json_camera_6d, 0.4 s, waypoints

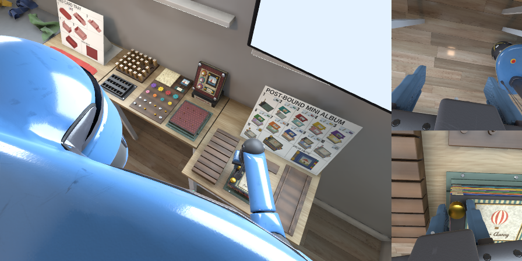R 206 171 884, 0 47 88, 95 29 -15, 31. L -467 -93 887, 0 47 88, 84 47 -25, 94. Base. Camera 938, 0 -47 -88
{"right": {"position": [0.206, 0.171, 0.884], "rotation": [0.325, -0.833, 0.448, 0.946, 0.286, -0.154], "gripper": 0.031}, "left": {"position": [-0.467, -0.093, 0.887], "rotation": [0.536, -0.743, 0.399, 0.844, 0.473, -0.254], "gripper": 0.094}, "base": [0.000, 0.000, 0.000]}

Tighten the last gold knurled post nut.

{"right": {"position": [0.207, 0.170, 0.885], "rotation": [-0.479, -0.773, 0.416, 0.878, -0.421, 0.227], "gripper": 0.031}, "left": {"position": [-0.467, -0.093, 0.887], "rotation": [0.536, -0.744, 0.399, 0.844, 0.473, -0.254], "gripper": 0.094}, "base": [0.001, 0.000, 0.001]}
